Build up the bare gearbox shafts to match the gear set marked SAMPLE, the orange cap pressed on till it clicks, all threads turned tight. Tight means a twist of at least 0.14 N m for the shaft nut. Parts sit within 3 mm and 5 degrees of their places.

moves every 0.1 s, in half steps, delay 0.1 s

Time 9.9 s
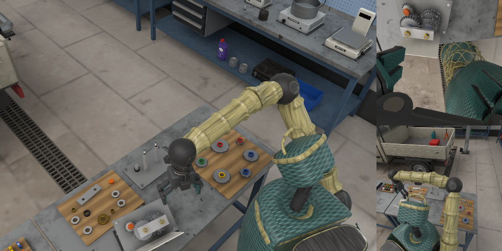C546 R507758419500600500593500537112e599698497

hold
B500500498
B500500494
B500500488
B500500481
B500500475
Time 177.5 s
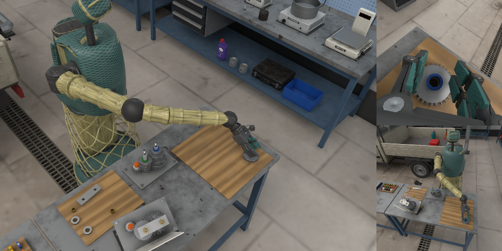C546 R606845547566571473462500407050e451781548

R500518500
R500514500
R499508498
R498502501
hold
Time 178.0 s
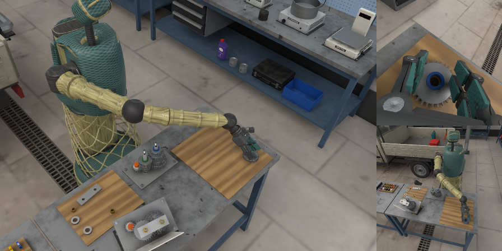C546 R606849547566571473462500407050e451782548

hold
R500500500500500500470
hold
hold
hold
hold
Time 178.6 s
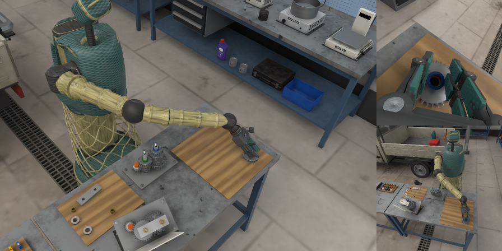C546 R606849547566571473462500407032e451782548

hold
R495484498
R486468496
R461448492e465454462
R434438489500502500500e447442442
R414440482500504500500
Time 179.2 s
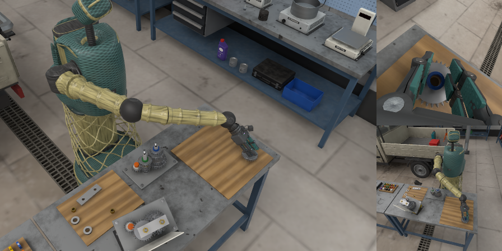C546 R604845546566571473462500407032e448777544

R407448481501504502500
R404452480501504502500e423434440
R401454479501504502500e422444443
R401454479501504502500e418446447
R401454479500504500500e415448451
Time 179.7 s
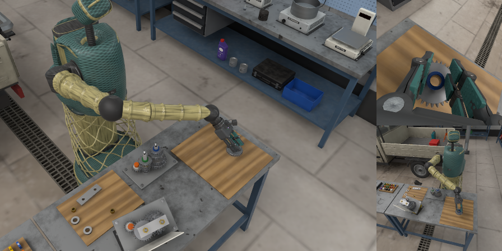C546 R581832542565570471459500409032e428759528

R402454481500504500500
R401454479501504502500
R400454478501504502500e413458464
R401454479500504500500e412464465
R401456479500504500500e410464470
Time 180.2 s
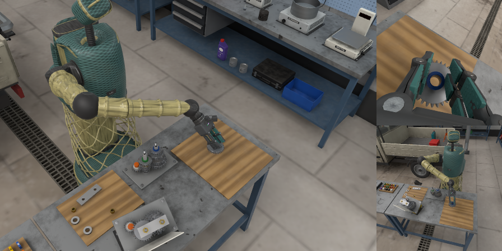C546 R552819535563571468455500410032e405746516

R401456479501506502500e409466473
R400458480501506502500
R399460479500504500500
R399462479500504500500e402476481
R399464479500506500500e403482483
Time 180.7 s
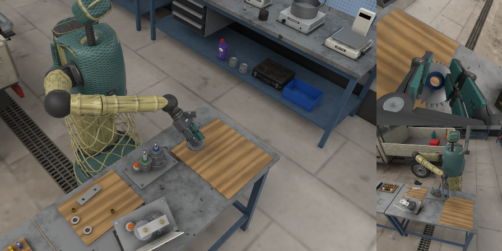C546 R525809530562570466452500412032e379737509

R399468479e401486487
R399470479501504502500e395490488
R396476478e394496491
R396482478500504500500e392500491
R394488479e389508493
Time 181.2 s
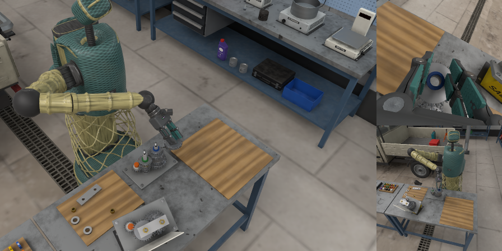C546 R498801524561571464449500414032e352734505

R394494479498504501500e390516495
R399502479501506502500
R410508482
R438514487
R464516493498502501500
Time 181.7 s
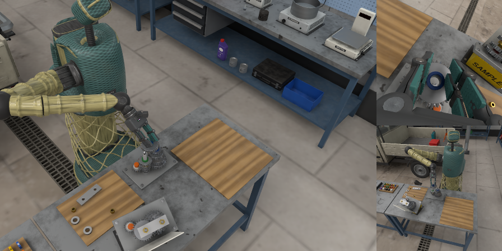C546 R473801519560570462446500416032e323739504

R485512497
hold
hold
hold
R501510502
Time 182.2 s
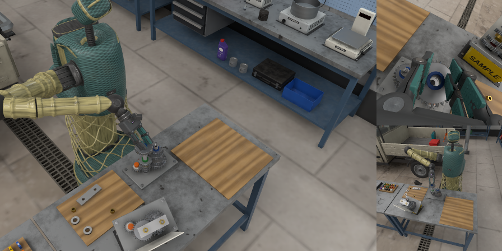C546 R466804517559570461445499417032e319741504

R499524503
R499534503e508520489
R500536504
R500530504
R499522503
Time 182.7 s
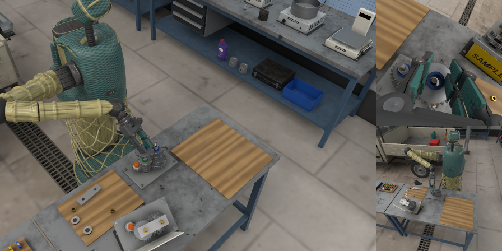C546 R466810517559570460445499417032e320744502

R499522503
R500526500
R498530501
R499524503
R499520503
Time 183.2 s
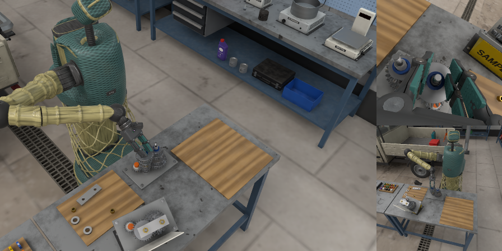C546 R466819517559570461445500416032e322747500

R499516503
R499508503
hold
hold
R499496503
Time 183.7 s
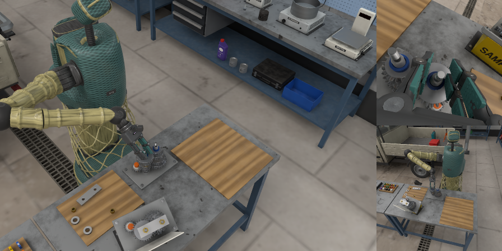C546 R466823517559570461445499417032e323749500

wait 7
R499496503500500500512
R501498502
hold
R500502500
hold
